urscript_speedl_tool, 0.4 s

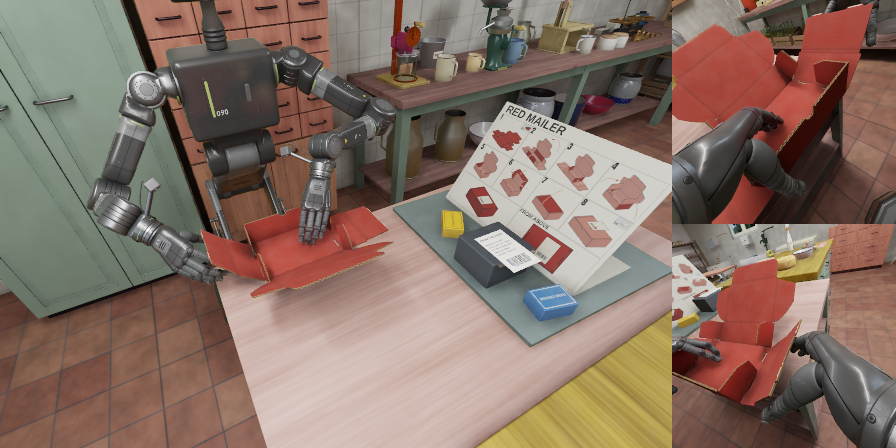R -307 555 595, 66 64 39, 50 0 -86, 96, tips 15 -12 123, 21 105 125, 4 106 125, -12 107 121, -28 103 103. L -108 592 737, -23 97 -3, 4 4 100, 96, tips 16 8 123, 21 -106 124, 4 -107 125, -12 -107 121, -28 -105 102. Base. Camera 1430, -3 62 78, 100 4 0

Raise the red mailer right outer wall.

speedl(in_tool([0.007, 0.216, 0.049, -0.01, 0.02, 0.19]), a=5) # right
rq_move(0) # right
set_thumb([0.000, 0.000, 0.000]) # right
set_index([0.000, 0.000, 0.000]) # right
set_middle([0.000, 0.000, 0.000]) # right
set_ring([0.000, 0.000, 0.000]) # right
set_little([0.000, 0.000, 0.000]) # right
speedl(in_tool([-0.001, -0.001, 0.000, 0.00, 0.00, 0.00]), a=5) # left
rq_move(31) # left
set_thumb([0.000, 0.000, 0.000]) # left
set_index([0.000, 0.000, 0.000]) # left
set_middle([0.000, 0.000, 0.000]) # left
set_ring([0.000, 0.000, 0.000]) # left
set_little([0.000, 0.000, 0.000]) # left
set_base([0.000, 0.000, 0.000])
